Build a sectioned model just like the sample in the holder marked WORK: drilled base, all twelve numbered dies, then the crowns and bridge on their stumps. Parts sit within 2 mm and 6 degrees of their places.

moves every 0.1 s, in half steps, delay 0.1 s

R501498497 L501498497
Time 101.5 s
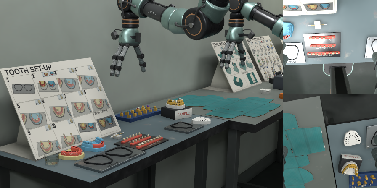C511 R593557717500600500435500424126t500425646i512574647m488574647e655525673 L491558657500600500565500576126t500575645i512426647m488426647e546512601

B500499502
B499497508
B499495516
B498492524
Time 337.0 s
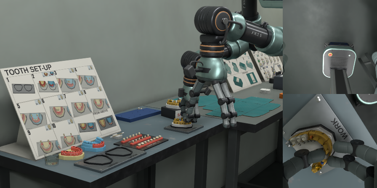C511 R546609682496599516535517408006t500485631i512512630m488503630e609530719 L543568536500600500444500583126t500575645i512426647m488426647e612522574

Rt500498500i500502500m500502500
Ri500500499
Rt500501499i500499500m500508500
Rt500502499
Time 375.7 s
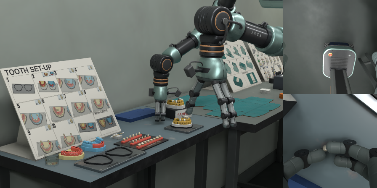C511 R521616710500600504501504400006t500485630i512503630m488512631e580517740 L543568536500600500444500583126t500575645i512426647m488426647e612522574

hold
R504498499
hold
hold
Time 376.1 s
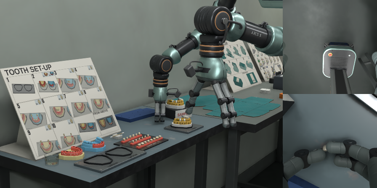C511 R521617709500600504500504400006t500485630i512503630m488512631e580517740 L543568536500600500444500583126t500575645i512426647m488426647e612522574

R501498502i500498499
R501498504t500501500i500499500
Rt500499500i500501500m500501500
Rt500498500i500502500m500502500
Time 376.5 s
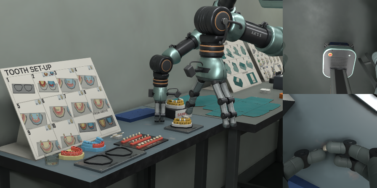C511 R520617710500600504500504400006t500485630i512504630m488513631e580517740 L543568536500600500444500583126t500575645i512426647m488426647e612522574

Rm500499500
Rt500500499i500507500m500499500
R503496501t500502499i500507500
R503486501i500506500
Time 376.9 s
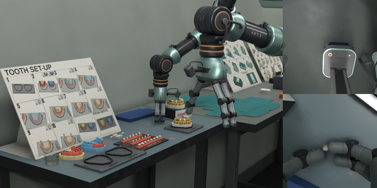C511 R520617710500600504500504400009t500484630i512509630m488512631e580516740 L543568536500600500444500583126t500575645i512426647m488426647e612522574

R502476499501498502500t500502500
R504480499500486500500
R504490499500470500500
R506494500500448500500
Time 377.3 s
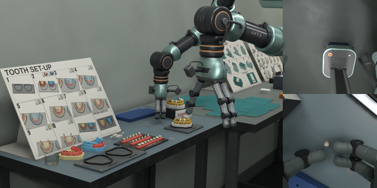C511 R521614710499600504511504401009t500486630i512512630m488512631e580514743 L543568536500600500444500583126t500575645i512426647m488426647e612522574

R506496500497430499500
R506496498497416499500
R506496498497414499500
R507496497499410498500
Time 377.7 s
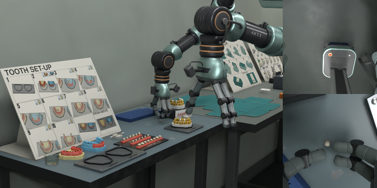C511 R521613710499600501562502422009t500486630i512512630m488512631e580512744 L543568536500600500444500583126t500575645i512426647m488426647e612522574

R506498498499410498500
R506498498499420498500
R506498500499434498500
R506500500499454498500
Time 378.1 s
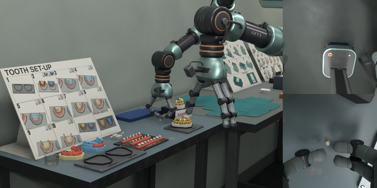C511 R522613709500600500595501470009t500486630i512512630m488512631e580512745 L543568536500600500444500583126t500575645i512426647m488426647e612522574

R504500499500474500500
R504500499500488500500
hold
R502498499
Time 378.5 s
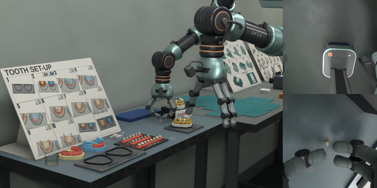C511 R523614709500600500598500482009t500486630i512512630m488512631e580512744 L543568536500600500444500583126t500575645i512426647m488426647e612522574

hold
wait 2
R503500501500492500500
R501502504500484500500
R501504504
